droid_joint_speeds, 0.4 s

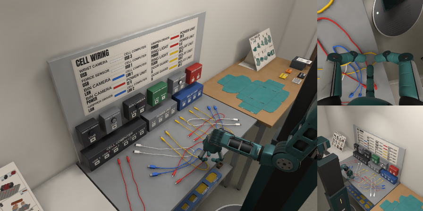R joints 85 1 84 -37 -67 -111, 49 -339 45, 0 0 -100, 81 58 0, 23, tips 0 -19 137, 17 10 137, -17 10 136. Torso joints 839. Base. Camera 803 -62 976, -61 -51 -61, -64 77 1

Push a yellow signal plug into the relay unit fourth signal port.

[0.00, 0.03, -0.21, -0.05, 0.14, 0.11, 0.85, 0.000, 0.000, 0.000, 0.000, 0.000, 0.000, 0.000, 0.000, 0.000, 0.000, 0.000, 0.000, 0.000]
